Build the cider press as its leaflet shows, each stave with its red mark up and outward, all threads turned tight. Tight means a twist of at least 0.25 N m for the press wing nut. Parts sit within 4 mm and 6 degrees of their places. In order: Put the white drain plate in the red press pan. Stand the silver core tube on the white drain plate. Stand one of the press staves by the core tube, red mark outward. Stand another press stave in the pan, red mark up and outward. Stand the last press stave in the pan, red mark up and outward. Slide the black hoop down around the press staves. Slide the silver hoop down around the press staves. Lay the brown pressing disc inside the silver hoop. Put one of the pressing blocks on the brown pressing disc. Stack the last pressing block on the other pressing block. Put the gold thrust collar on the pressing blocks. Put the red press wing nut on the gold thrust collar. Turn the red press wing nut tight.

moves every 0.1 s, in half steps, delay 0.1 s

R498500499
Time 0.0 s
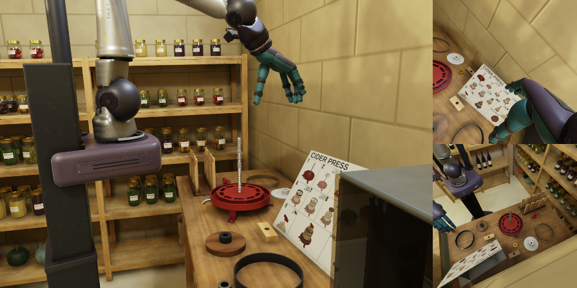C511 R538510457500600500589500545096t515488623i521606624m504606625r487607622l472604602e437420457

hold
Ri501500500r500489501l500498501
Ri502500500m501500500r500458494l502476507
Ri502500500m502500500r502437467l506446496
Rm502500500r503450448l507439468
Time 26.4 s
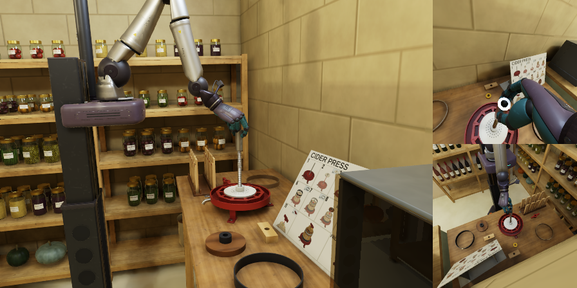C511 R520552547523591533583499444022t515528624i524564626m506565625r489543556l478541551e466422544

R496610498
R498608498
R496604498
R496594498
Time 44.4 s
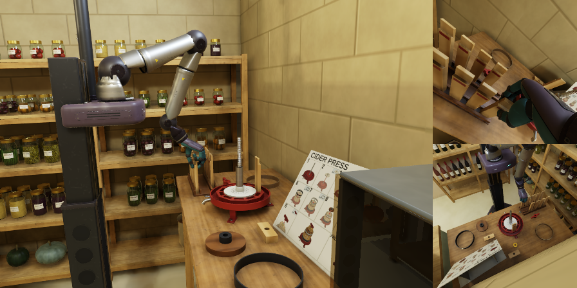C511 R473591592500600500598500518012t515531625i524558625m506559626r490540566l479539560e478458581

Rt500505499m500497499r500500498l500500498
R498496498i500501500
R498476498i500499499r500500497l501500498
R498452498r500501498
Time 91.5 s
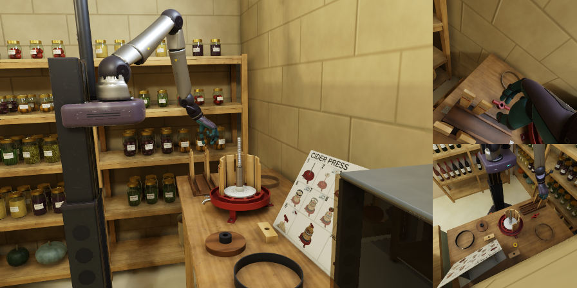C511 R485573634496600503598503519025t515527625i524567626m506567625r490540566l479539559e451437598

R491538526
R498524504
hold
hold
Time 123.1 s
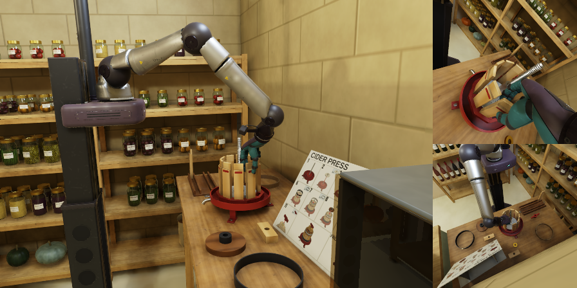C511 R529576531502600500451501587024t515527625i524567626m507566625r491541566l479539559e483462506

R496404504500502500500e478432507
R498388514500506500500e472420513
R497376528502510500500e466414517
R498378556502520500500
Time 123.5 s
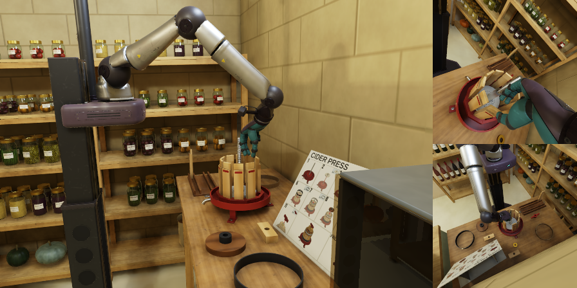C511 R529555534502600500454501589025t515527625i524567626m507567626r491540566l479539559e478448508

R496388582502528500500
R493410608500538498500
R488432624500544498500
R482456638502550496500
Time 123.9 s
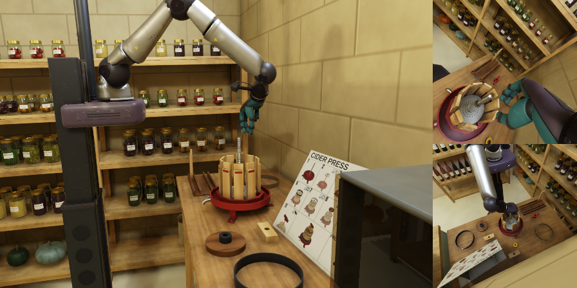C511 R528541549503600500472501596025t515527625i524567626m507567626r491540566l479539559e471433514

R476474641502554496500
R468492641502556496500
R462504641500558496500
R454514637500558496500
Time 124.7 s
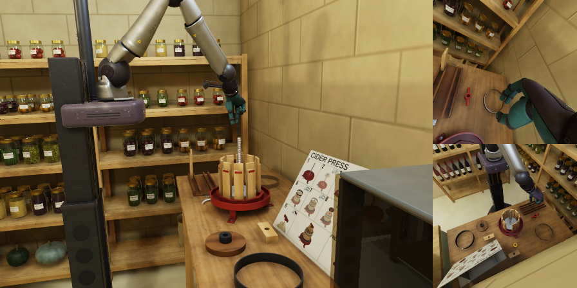C511 R513544600507600497543500590025t515527625i524567626m507567626r491540566l479539559e466422532

R421544614498556496500e547542551
R415548610498556496500e554558564
R411550606498556496500e556568584
R405552599498554496500e545572611
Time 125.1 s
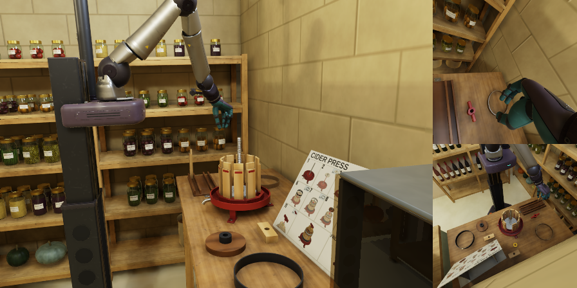C511 R499553620506600493571500570025t515527625i524567626m507567626r491540566l479539559e474431543

R401554595496552496500e530572633
R399556589496552498500e516576647
R396558585496550498500e500580652
R394560579496550498500e486586650
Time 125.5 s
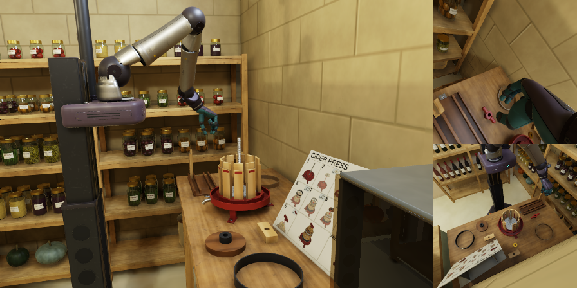C511 R481563636505599489589501545025t515527625i524567626m507567626r491540566l479539559e478444567

R392562571496548496500
R398562561498542498500
R411560549498536498500
R441554530498524498500
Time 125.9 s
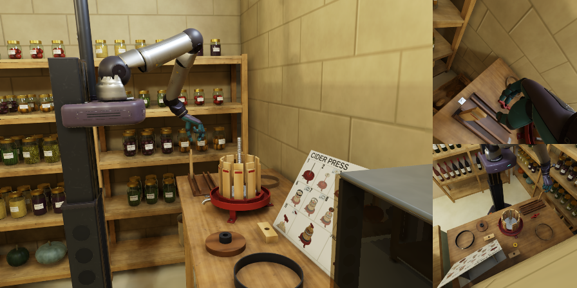C511 R466572646503599487597500524025t515527625i524567626m507567626r491540566l479539559e472458590

R472542513
R492526502
hold
hold
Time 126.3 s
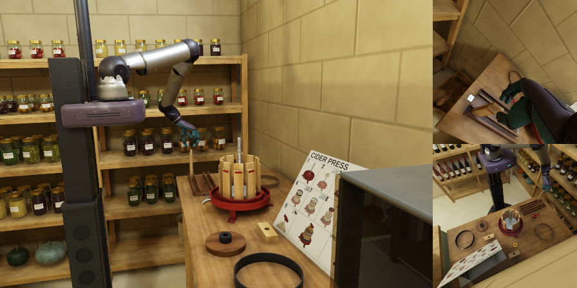C511 R462578648503599486598500518025t515527625i524567626m507567626r491540566l479539559e470464596

hold
R498516498502498500500
R498534498t500501500i499498500m500498500
R498550496t500504499i499497499m500498499r500500499l500500499
R498554498t500503500i500496500m500496500r499500500l500500501
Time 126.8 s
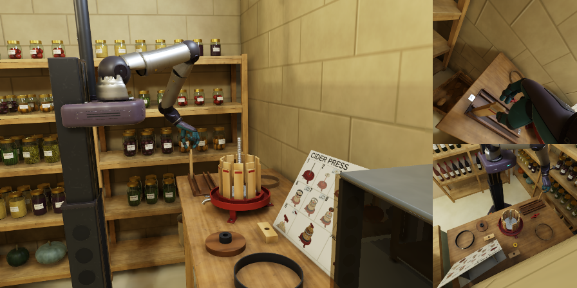C511 R462583648503599487598500519022t516528624i523565625m507566625r491540566l479539559e470468597

R498546496t500503499i500498499m500499499r500500499l500500499
R500534496t499503500i500497500m500496500r500500501l500500501
R498520496t499504500i500495500m500495500
R498508498i500497501m500496501
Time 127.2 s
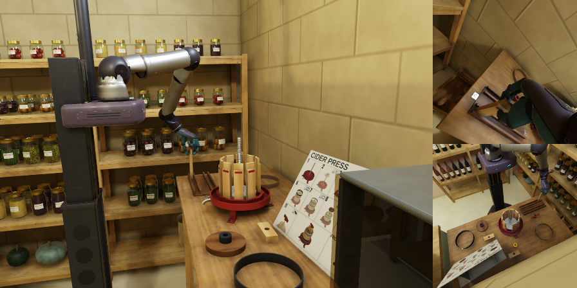C511 R462590648503599486598500519015t515532624i524562625m507563625r490540566l479539559e470473599

Rt500504500i500496500m500495500
Rt501500500i500499500m500499500
Rt501503499i500498499m500499499r500500499l500500499
R498494498r500500498l500500498
R498474498t500505499i500497499m500498499r500500497
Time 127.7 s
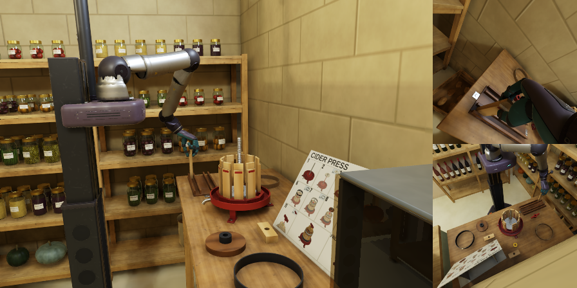C511 R462591648503599487598500519012t515533624i524559626m507560625r490540566l479539559e469473599

R498448498l500501498e509466482
R500426498
R502416492500496502500
R517412472500482500500
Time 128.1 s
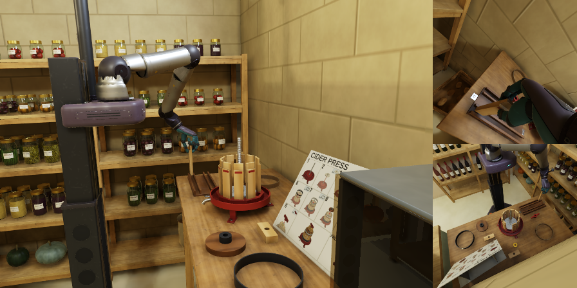C511 R463580648503599487598500520011t515533625i524559625m507560625r490540563l478540557e471466596

R536412445500466500500
R554412420500450500500
R567414402500440500500
R571418394500434500500e515388336
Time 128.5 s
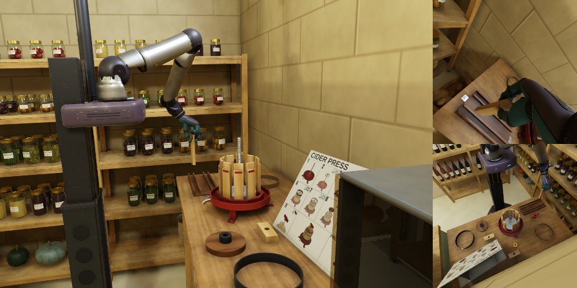C511 R469567639505599488592500540011t515533625i524559625m507560625r490540563l478540557e475447578

R571422390500432500500e499394326
R571426388500430500500e479402323
R573428386500430500500e457408329
R575432386500430500500e441422338
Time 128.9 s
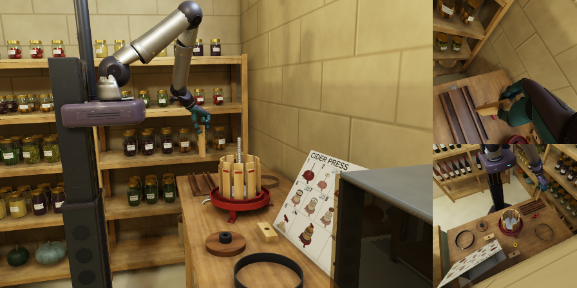C511 R483553620510599491568500573011t515533625i524559625m507560625r490540563l478540557e473429547

R577432384500428500500e434438354
R577436384500428500500e438458370
R579438382500428500500e447476386
R581444382500428500500e465496405
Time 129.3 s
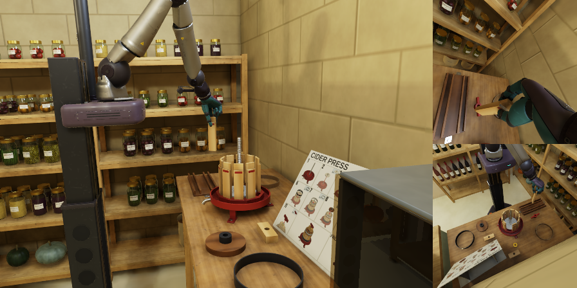C511 R496542601514599496531500595011t515533625i524559625m507560625r490540563l478540557e462420524

R583448382500428500500
R581452382500428502500
R581458384500428502500
R583464384500428502500
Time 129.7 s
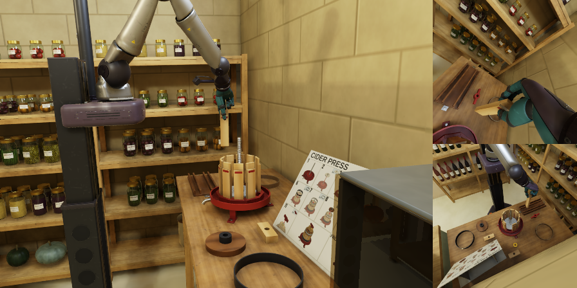C511 R511532578514599502482500598011t515533625i524559625m507560625r490540563l478540557e459423511

R585472384500428500500
R583482384500428500500
R583494386500428502500
R583514388500428502500
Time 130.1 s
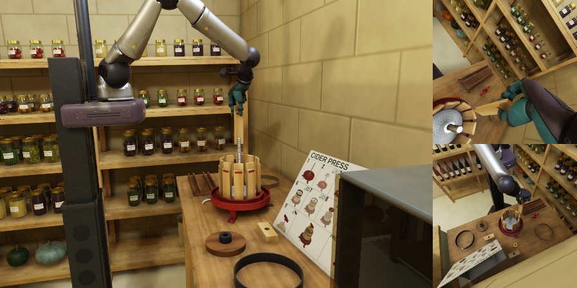C511 R526528558512599508442500581011t515533625i524559625m507560625r490540563l478540557e467434505

R581536392500428502500
R573568404500436500500
R560596420498446500500
R542624447498462500500
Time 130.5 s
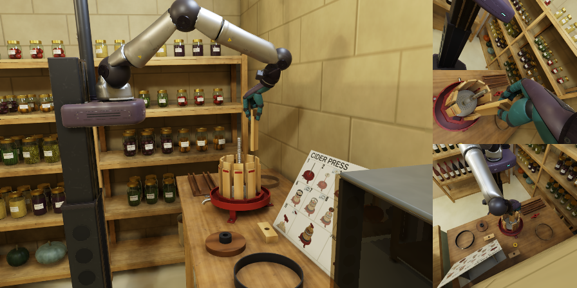C511 R539538540507599513415499552011t515533625i524559625m507560625r490540563l478540557e480454506

R527638469498476500500
R510638488
R500624500
R478592513
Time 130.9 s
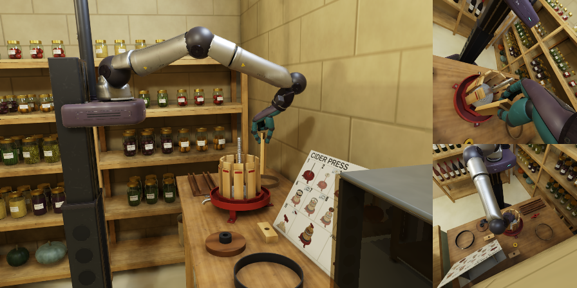C511 R542561536505599513410499543011t515533625i524559625m507560625r490540563l478540557e487472510

R461560521
R461540519
R476530511
R490520506
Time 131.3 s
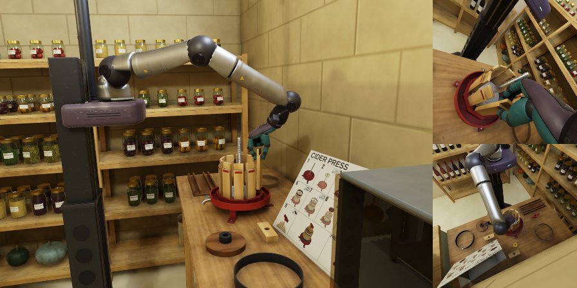C511 R537570538505599512410500543011t515533625i524559625m507560625r490540563l478540557e487473508

hold
hold
hold
R496500500502502498500
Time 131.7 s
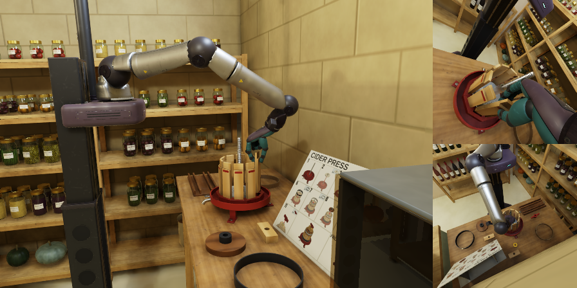C511 R536572539505599513410500543011t515533625i524559625m507560625r490540563l478540557e487474509

R496504500502506496500
R496508500
R496510500
R498512500
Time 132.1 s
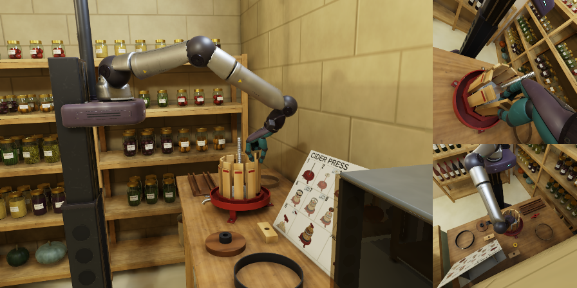C511 R536573539507599513411501545011t515533625i524559625m507560625r490540563l478540557e486474507

R498514500
R498518500
R496520500
R496516500
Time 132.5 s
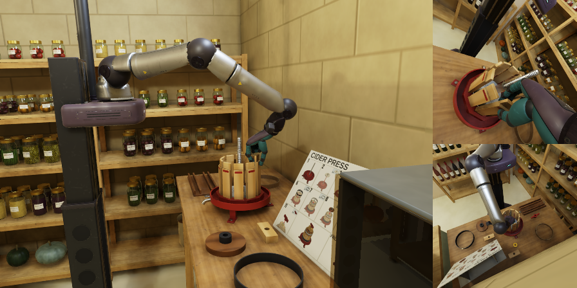C511 R536576539507599513411501545011t515533625i524559625m507560625r490540563l478540557e487476508

hold
R498502500
hold
hold
R498506500
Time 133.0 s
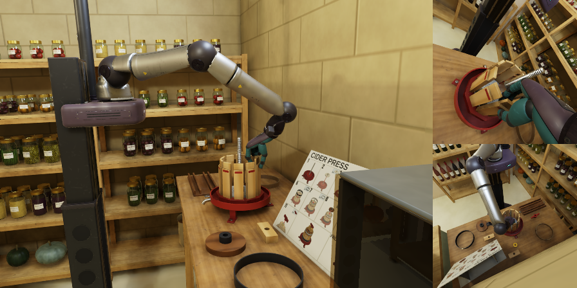C511 R536578539507599513411501545011t515533625i524559625m507560625r490540563l478540557e487477508

R498512500t502504499r500501499l501500499
R498514500
R498510500t501503499i499499500
Rt500501500i500499500m500499500r500499500l500500501
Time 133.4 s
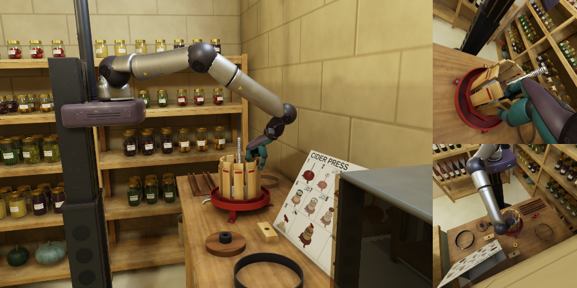C511 R536580539507599513411501545011t516533625i524559625m507559625r490541562l479540556e487479508

Rt499499500i500501500m500501500r500499501
Rt499497500i500503500m500504500
Rt500495500i500505500m500506500
Rt500495500i500506500m500506500r500500501l500500501
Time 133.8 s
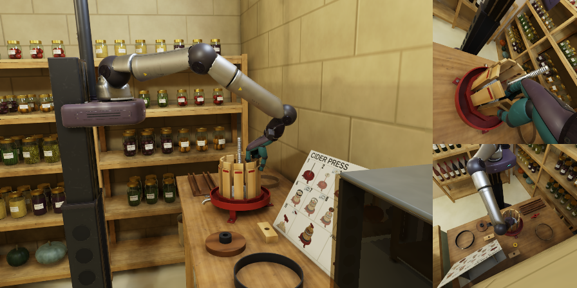C511 R536580539507599513411501545016t515531625i524561626m507562625r491540563l479540557e487479508

Rr500500502
Rt500499500
Rl500499501
Rr500500501
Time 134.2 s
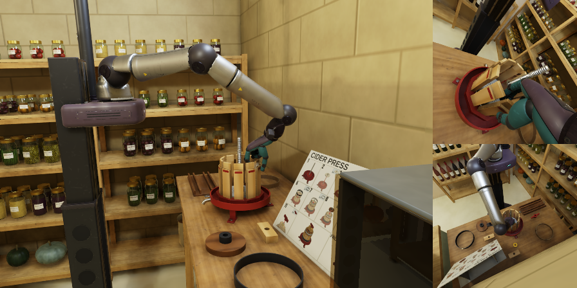C511 R536580539507599513411501545024t515527625i524566626m507567625r491540565l478539559e487479508

R498494500
R498472500l500500501
R498446500t500502500i499499500m499499500
R498422496500502498500t500505499i499498499m499498499r499501499l501500499
R494414484498506498500t500503500i500497500m500497500r499500500l501500500
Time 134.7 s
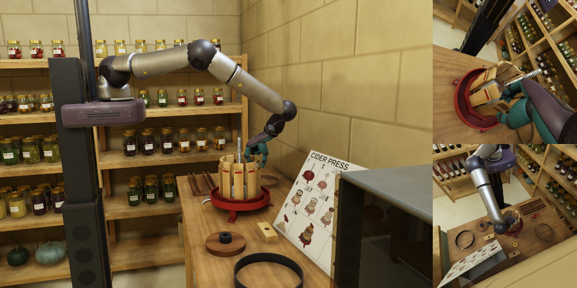C511 R536573539508599513411501546022t515529625i523565625m506566625r490540566l479539559e486473507

R492426446492522494500t500503499i500498500m500499500r500500499l500500499
R489446404486538488500i500499500r500500499l500500499
R486468372480552485500t500499500m500499500r500500501l500500501
R484480359478558485500
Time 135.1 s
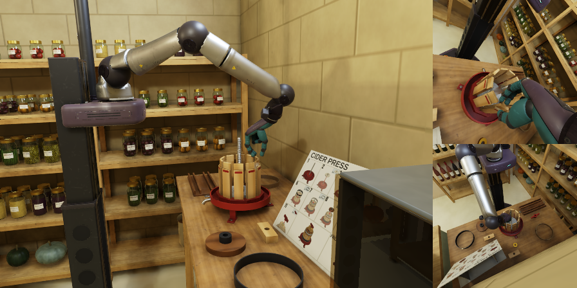C511 R535562525515599504421510561017t515531624i524563625m506564625r490540565l479539559e479460498

R486492360476558487500
R486498360474558487500
R488502362472558489500
R488504360472560491500
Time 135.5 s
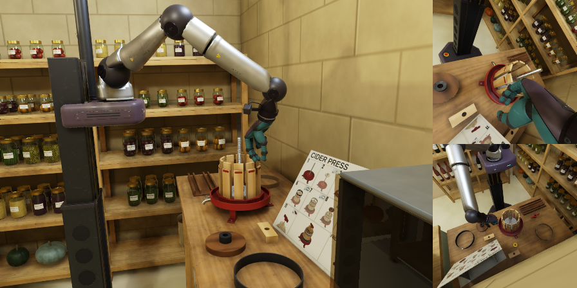C511 R533562496520596480452528584018t515530624i523563625m506563625r490540566l479539560e470452490

R490508360472560495500
R490514360472560497500
R492520360472560499500
R492526364472558501500
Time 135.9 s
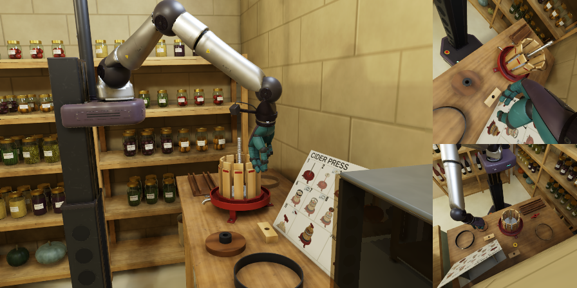C511 R532565470510591459485542589018t515530624i523563625m506563625r490540566l479539560e467452487

R491536378474552503500
R493544398478544503500
R496546436486528502500
R497540470
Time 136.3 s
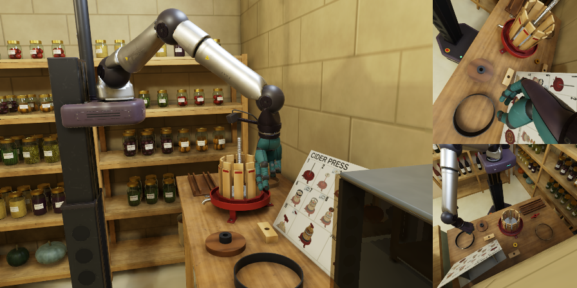C511 R530572453496585448506552585018t515530624i523563625m506563625r490540566l479539560e469460485

R498524494
R498510502498500500500
hold
hold
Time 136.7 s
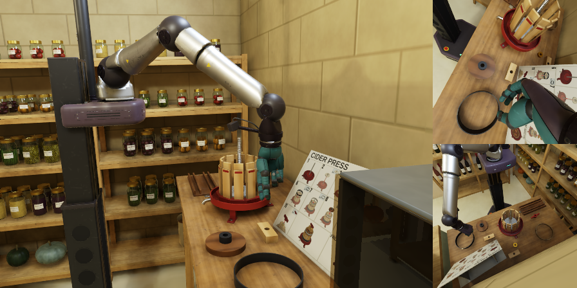C511 R530574453496585447506553585018t515530624i523563625m506563625r490540566l479539560e470463485

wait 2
R496498502
R496502502
R496510502e500514500
R498524502e500528500
R498540502e502544500
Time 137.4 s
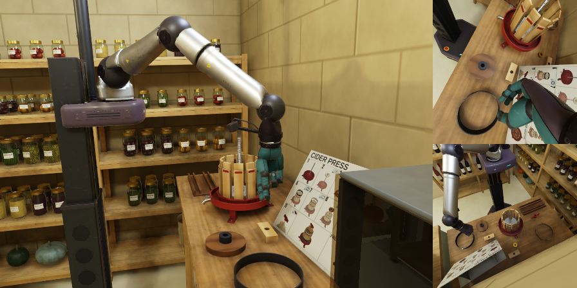C511 R530576453496585447506553585018t515530624i523563625m506563625r490540566l479539560e470465485

R498552502e502554500
R498562502e504562500
R498558502e502560500
R498552500e502556500
